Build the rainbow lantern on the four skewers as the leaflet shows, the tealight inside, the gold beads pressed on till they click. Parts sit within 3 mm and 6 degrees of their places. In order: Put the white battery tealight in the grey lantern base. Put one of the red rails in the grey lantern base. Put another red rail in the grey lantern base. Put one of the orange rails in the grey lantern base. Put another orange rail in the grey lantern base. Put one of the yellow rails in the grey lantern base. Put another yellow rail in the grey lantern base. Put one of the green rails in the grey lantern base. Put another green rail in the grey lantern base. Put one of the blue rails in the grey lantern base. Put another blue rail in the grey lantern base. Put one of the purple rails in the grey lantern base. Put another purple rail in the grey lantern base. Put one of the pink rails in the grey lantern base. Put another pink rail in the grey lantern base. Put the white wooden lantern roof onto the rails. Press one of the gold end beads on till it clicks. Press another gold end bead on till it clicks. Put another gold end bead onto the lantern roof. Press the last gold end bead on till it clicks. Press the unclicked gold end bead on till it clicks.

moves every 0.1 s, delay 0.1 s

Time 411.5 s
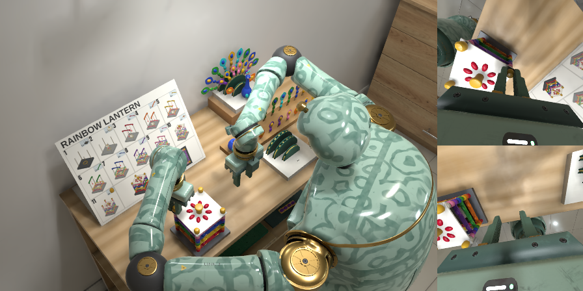C550 R525768443500600500575500567040e557705507 L474766415500600500412500547015e470713343

L501496500
hold
hold
L500497499
hold
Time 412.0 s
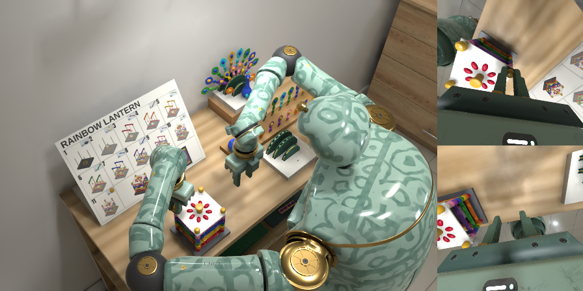C550 R525768443500600500575500567040e557705507 L475766415500600500412500547015e470713343

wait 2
L501500500
L501501500500500500511
L501501500
hold
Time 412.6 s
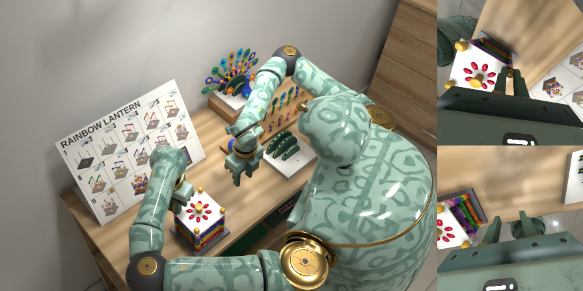C550 R525768443500600500575500567040e557705507 L474766415500600500412500547017e470713343

hold
hold
hold
L501486499
L501474497
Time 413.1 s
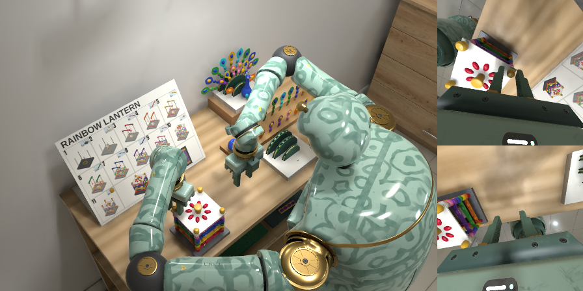C550 R525768443500600500575500567040e557705507 L475765415500600499412501547026e470713343

L502472489
L504476478500500500534
L506484465
L507491455
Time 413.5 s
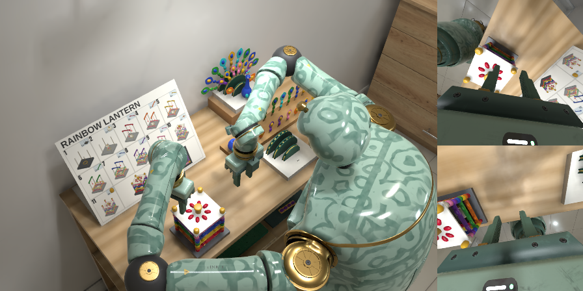C550 R525768443500600500575500567040e557705507 L475754408500600500412500547058e471706338

L508495451
L508496451
L508496451
L508496454
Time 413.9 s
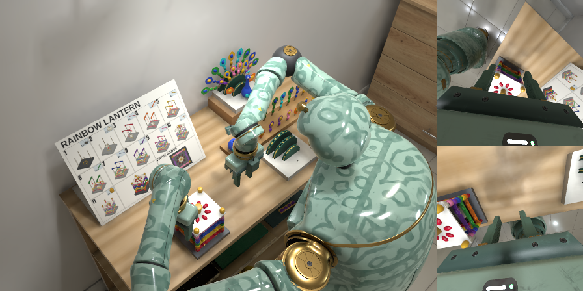C550 R525768443500600500575500567040e557705507 L479752387500600501412500547060e476706318

L506497463
L504497474
L503498487
L501500496
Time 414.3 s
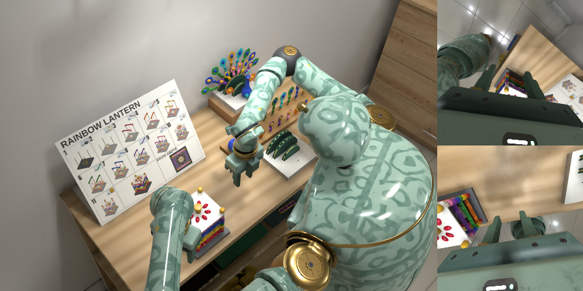C550 R525768443500600500575500567040e557705507 L481750373500600501411500547060e485708302

hold
hold
hold
hold
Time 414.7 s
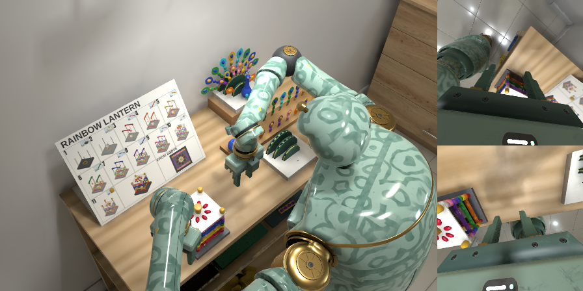C550 R525768443500600500575500567040e557705507 L481751373500600500412500547060e485708302

hold
hold
hold
hold
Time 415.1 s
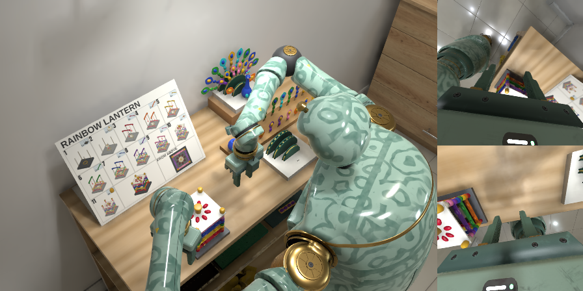C550 R525768443500600500575500567040e557705507 L481751373500600500412500547060e485708302

hold
hold
hold
hold
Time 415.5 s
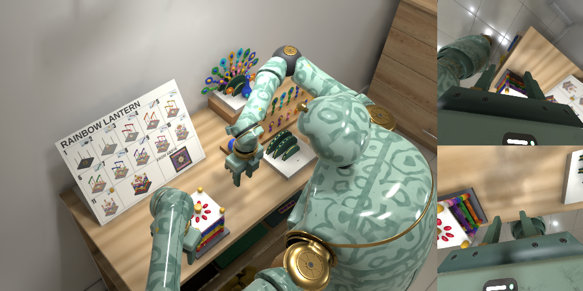C550 R525768443500600500575500567040e557705507 L481751373500600500412500547060e485708302

done
